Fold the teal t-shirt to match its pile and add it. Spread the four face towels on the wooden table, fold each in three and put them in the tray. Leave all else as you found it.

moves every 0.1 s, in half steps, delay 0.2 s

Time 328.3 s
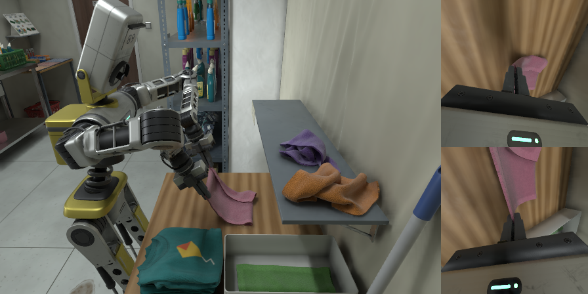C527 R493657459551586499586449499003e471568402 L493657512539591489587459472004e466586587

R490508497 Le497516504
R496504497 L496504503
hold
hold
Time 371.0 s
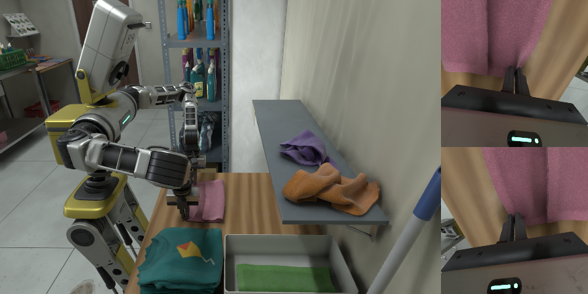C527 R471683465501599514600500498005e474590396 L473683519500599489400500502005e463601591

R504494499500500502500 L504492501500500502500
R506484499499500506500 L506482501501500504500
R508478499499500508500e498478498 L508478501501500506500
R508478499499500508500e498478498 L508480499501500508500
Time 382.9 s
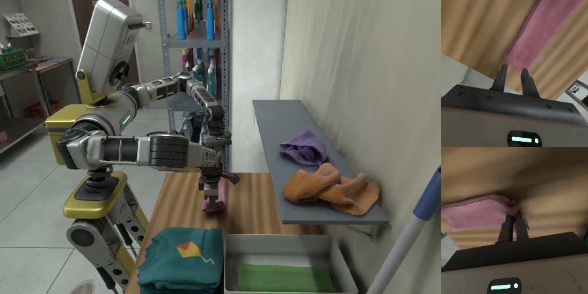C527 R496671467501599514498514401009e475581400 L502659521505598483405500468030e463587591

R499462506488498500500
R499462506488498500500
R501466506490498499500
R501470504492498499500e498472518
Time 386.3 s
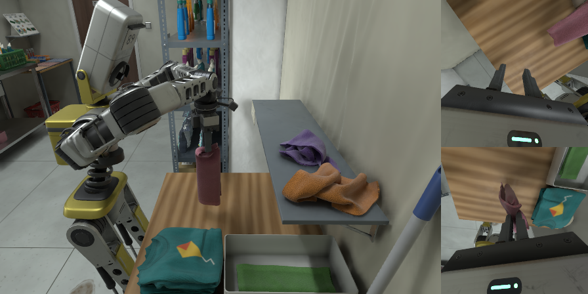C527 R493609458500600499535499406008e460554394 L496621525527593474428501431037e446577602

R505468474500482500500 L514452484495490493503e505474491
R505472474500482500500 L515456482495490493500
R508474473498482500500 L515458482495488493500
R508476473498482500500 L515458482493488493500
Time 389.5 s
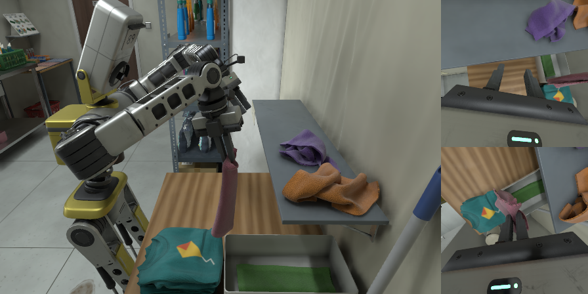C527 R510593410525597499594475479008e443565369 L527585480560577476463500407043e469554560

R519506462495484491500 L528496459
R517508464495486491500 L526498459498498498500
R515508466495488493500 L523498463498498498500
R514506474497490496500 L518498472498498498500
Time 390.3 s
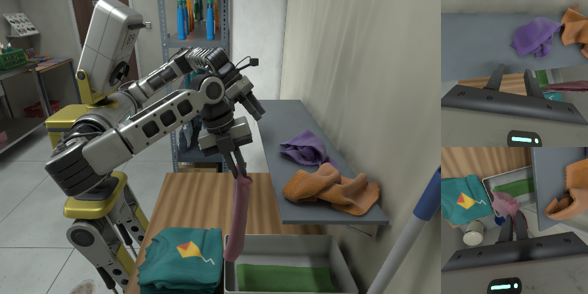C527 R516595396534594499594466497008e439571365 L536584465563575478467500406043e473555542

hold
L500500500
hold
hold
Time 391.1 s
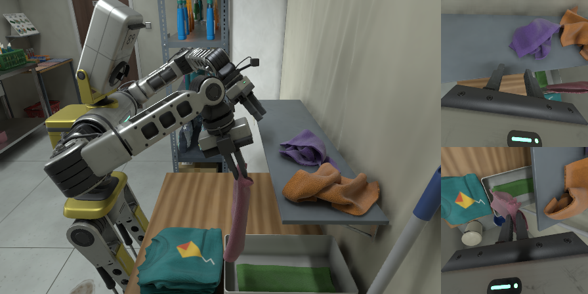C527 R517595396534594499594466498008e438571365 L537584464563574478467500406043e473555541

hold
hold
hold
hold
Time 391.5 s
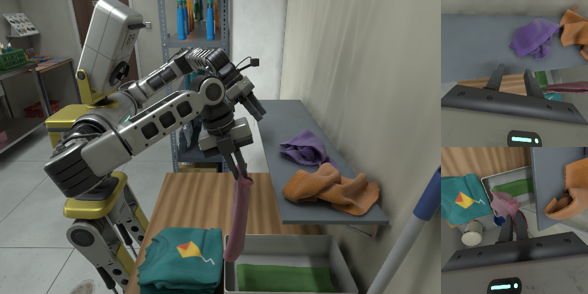C527 R517595396534594499594466498008e438571365 L537584464563574478467500406043e473555541

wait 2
R508502499
R517504496499500496500
R521508497499500494500
R519512496499498494500e500500500
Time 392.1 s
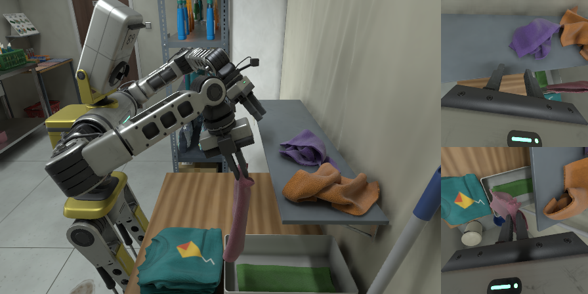C527 R518596395535594499594465498008e439571365 L537584464563574478467500406043e473555541

R512522498501498494500e495504495
R504530499501500494500
R500536500501500494500
R498538500499500494500
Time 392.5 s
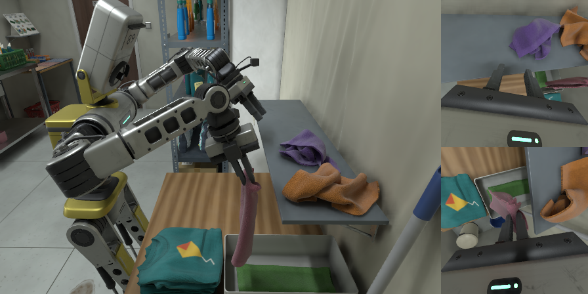C527 R521599395538592499592462499008e439572365 L537584464563574478467500406043e473555541

R496538499499500494500
R492536499501500494500
R490534501501500494500
R490534501501500494500
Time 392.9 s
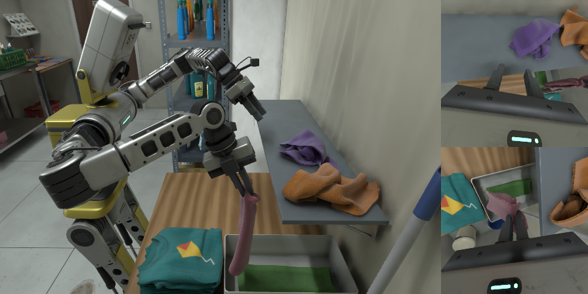C527 R520608395542591499591458498008e436576362 L537584464563574478467500406043e473555541

R492534501499500494500
R496534499499500492500
R502534498499500492500
R506534499501498490500
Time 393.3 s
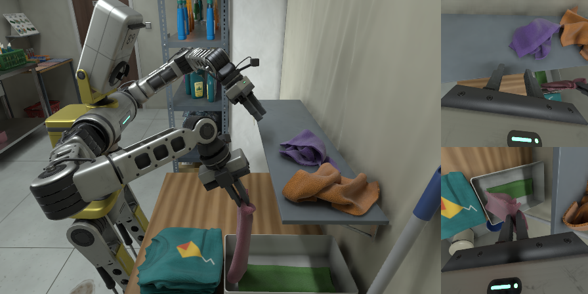C527 R518615395546589498589454498008e432580360 L537584464563574478467500406043e473555541

R512532500502500488500
R516534500500500488500
R518532500499500490500
R518530500499500490500
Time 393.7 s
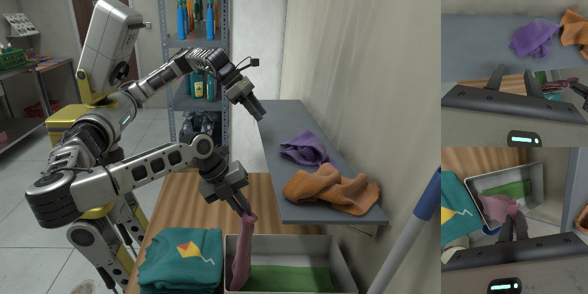C527 R520623395553585499585447498008e430583358 L537584464563574478467500406043e473555541

R520530499499500490500
R520530499501500490500
R520528501501500492500
R522528501499500492500
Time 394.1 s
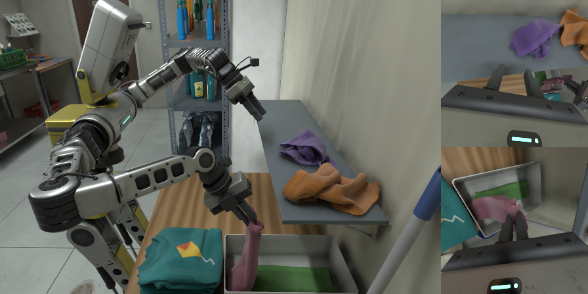C527 R525630395559581498581441498008e430585358 L537584464563574478467500406043e473555541

R524528499499500492500e513496506
R524528499499500492500e515500506
R526524499499500492500
R526524499501500492500
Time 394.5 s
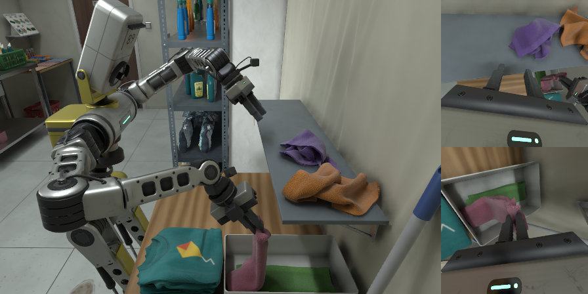C527 R529636394563578498578437499008e433586359 L537584464563574478467500406043e473555541

R526522499501500492500
R524518499501500494500
R520516501499500494500
R514510500
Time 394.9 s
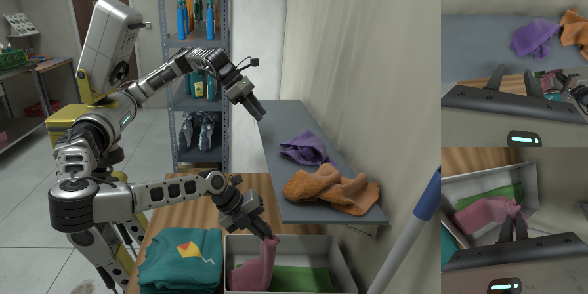C527 R535641394567574498574433498008e436588360 L537584464563574478467500406043e473554541

R506506499500500498500
hold
hold
hold
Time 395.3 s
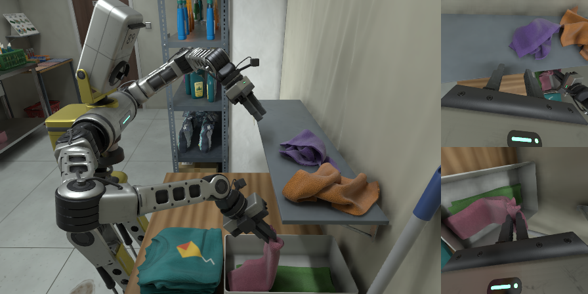C527 R538643394568573498573432499008e438589361 L537584464563574478467500406043e473554541

hold
R506502501500500498500
R512506502
R518512502500500498500
R522516503501500496500
R524518501
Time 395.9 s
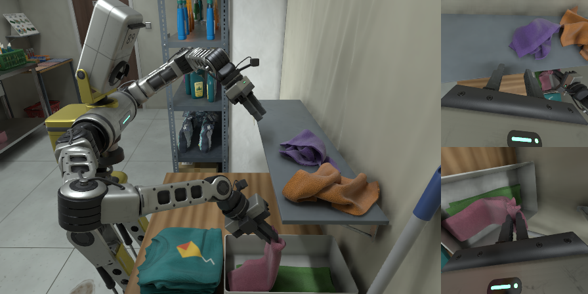C527 R539644395569573498573431498008e439589362 L537584464563574478467500406043e473554541

R526518501499500496500
R528520502499500496500
R528520502
R528520502501500496500
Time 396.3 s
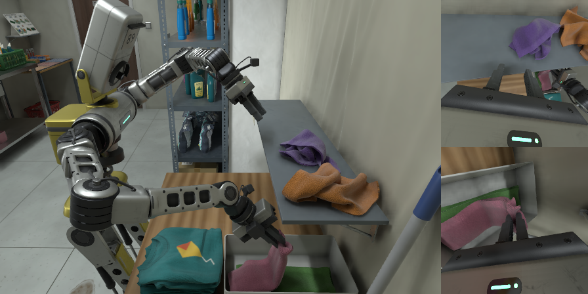C527 R545648395570571498571430499008e443590364 L537584464563574478467500406043e473554541

R528518502
R526520501501500496500
R526520499e524504515
R526520499
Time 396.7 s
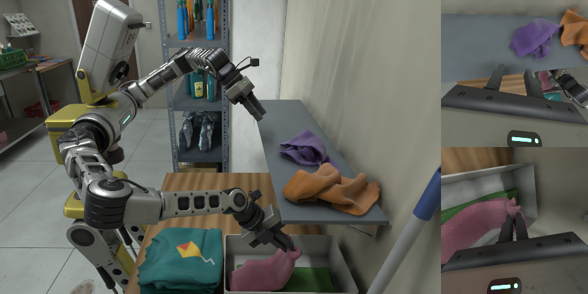C527 R551652395572570498570428499008e448592367 L537584464563574478467500406043e473554541

R526518499500500498500
R526522499
R526520499
R524520499498500498500
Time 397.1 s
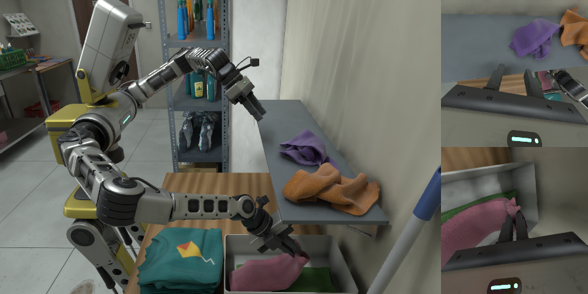C527 R557657395572569498569428499008e453594370 L537584464563574478467500406043e473554541

R520516499
R516512500500500498500
R512510500
R508506499500500498500
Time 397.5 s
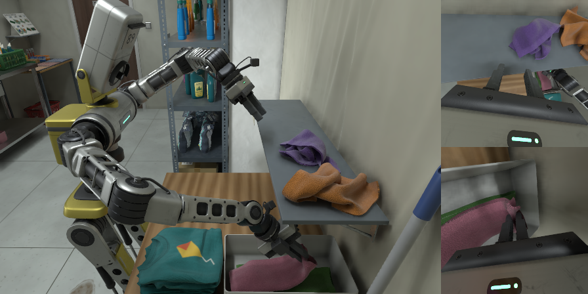C527 R562661395573568498568427499008e458596374 L537584464563574478467500406043e473554541

hold
hold
hold
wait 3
R504502499
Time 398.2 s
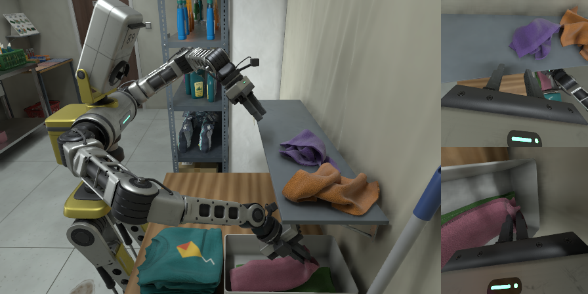C527 R563662395573568498568427499008e459597376 L537584464563574478467500406043e473554541

R510506499
R516510500
R522512501
R524514499
R524512501
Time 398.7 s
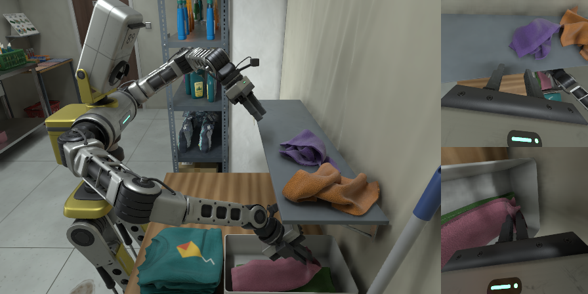C527 R565663395573568498568427499008e460598377 L537584464563574478467500406043e473554541

R522512499
R522512499
R520510501
R514506500
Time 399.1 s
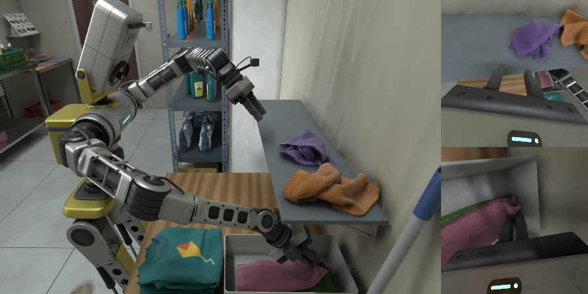C527 R570666395573568498568427499008e464600382 L537584464563574478467500406043e473554541

hold
hold
hold
hold
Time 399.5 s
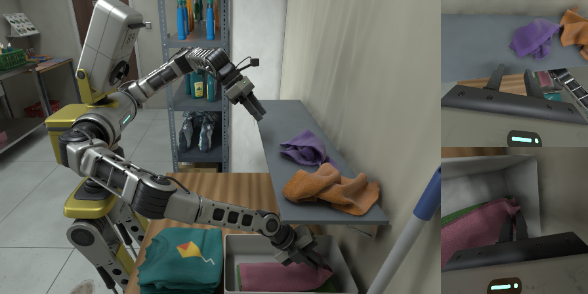C527 R573668395573568498568427499008e467602386 L537584464563574478467500406043e473554541

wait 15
R502504500500500500500
R502510500500500502500
R502516500
R502518498499500504500
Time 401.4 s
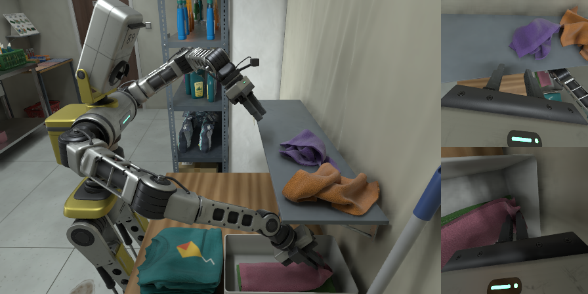C527 R573668395573568498568427499008e467602386 L537584464563574478467500406043e473554541

R500520500501500504500
R500522500501500504500
R500518498
R502510500500500502512
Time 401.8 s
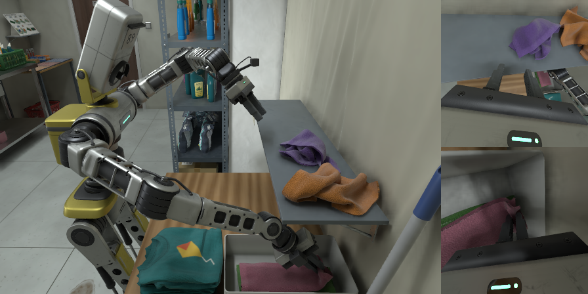C527 R573672395571570499570429499008e468605388 L537584464563574478467500406043e473554541

R500506500500500502500
hold
hold
R500500500500500500510
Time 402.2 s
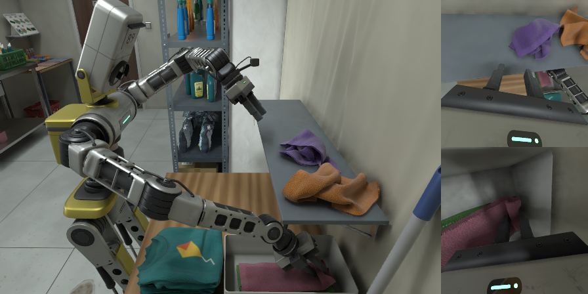C527 R573674395570571499571430499020e469607390 L537584464563574478467500406043e473554541

R502498500
R502496500
R504488501500500498500
R508482499499500494500
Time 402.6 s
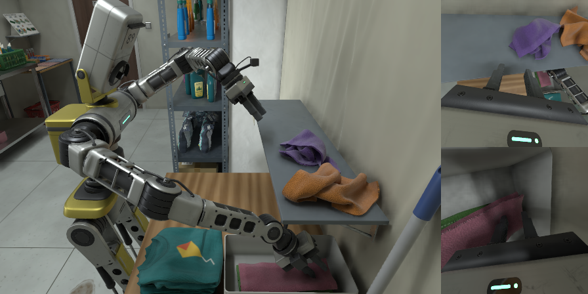C527 R573674395570571499571430499030e469607390 L537584464563574478467500406043e473554541

R508474499499500490500
R502468500500500486500
R492464501500500484500
R480468499500500486500
